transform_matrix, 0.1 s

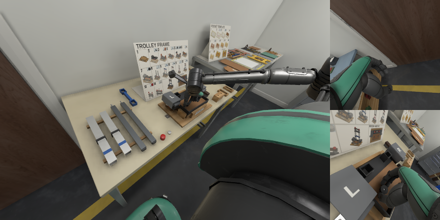R 393 -494 825, 1 -1 -100, 29 -96 1, 22, tips 16 29 124, 24 65 125, 6 67 125, -10 42 57, -22 42 51. L 392 497 929, 0 0 -100, -90 -44 0, 31, tips 15 -24 125, 24 -70 125, 6 -70 125, -10 -40 66, -21 -39 60. Base. Head -42 34. Camera 170 -59 1199, 46 -55 -69, -65 -74 16
right matrix: 0.958 0.287 0.007 0.393 0.287 -0.958 -0.006 -0.494 0.005 0.007 -1.000 0.825; gripper: 0.022; thumb: 0.016 0.029 0.124; index: 0.024 0.065 0.125; middle: 0.006 0.067 0.125; ring: -0.010 0.042 0.057; little: -0.022 0.042 0.051
left matrix: 0.445 -0.896 -0.003 0.392 -0.896 -0.445 -0.004 0.497 0.002 0.005 -1.000 0.929; gripper: 0.031; thumb: 0.015 -0.024 0.125; index: 0.024 -0.070 0.125; middle: 0.006 -0.070 0.125; ring: -0.010 -0.040 0.066; little: -0.021 -0.039 0.060
base: 0.000 0.000 0.000
head: -0.733 0.596

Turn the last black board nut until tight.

right matrix: 0.686 0.728 0.001 0.390 0.728 -0.686 0.003 -0.492 0.003 -0.001 -1.000 0.825; gripper: 0.026; thumb: 0.015 0.027 0.124; index: 0.024 0.067 0.125; middle: 0.006 0.069 0.125
left matrix: 0.445 -0.896 -0.003 0.391 -0.896 -0.445 -0.004 0.497 0.003 0.004 -1.000 0.929; thumb: 0.015 -0.023 0.125; ring: -0.009 -0.040 0.066
